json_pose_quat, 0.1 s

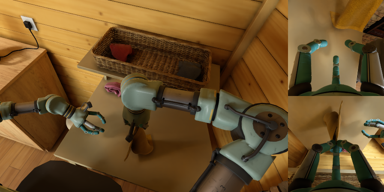R 423 -96 307, 17 1 -99, 41 91 8, 0, tips 0 -9 148, 7 5 149, -6 4 149. L 447 95 98, 7 -82 -57, -53 -52 67, 53, tips 0 34 147, 29 -17 147, -30 -17 147. Base. Camera 118 -174 874, 60 13 -79, 29 -95 7
{"right": {"position": [0.423, -0.096, 0.307], "rotation": [0.082, 0.215, 0.973, 0.025], "gripper": 0.000, "thumb": [0.000, -0.009, 0.148], "index": [0.007, 0.005, 0.149], "middle": [-0.006, 0.004, 0.149]}, "left": {"position": [0.447, 0.095, 0.098], "rotation": [0.433, 0.857, -0.230, 0.159], "gripper": 0.053, "thumb": [0.000, 0.034, 0.147], "index": [0.029, -0.017, 0.147], "middle": [-0.030, -0.017, 0.147]}, "base": [0.000, 0.000, 0.000]}

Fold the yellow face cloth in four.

{"right": {"position": [0.422, -0.097, 0.307], "gripper": 0.020, "thumb": [0.000, 0.013, 0.136], "index": [-0.018, -0.010, 0.129], "middle": [0.019, -0.011, 0.129]}, "left": {"position": [0.446, 0.094, 0.097], "rotation": [0.434, 0.856, -0.233, 0.157]}}
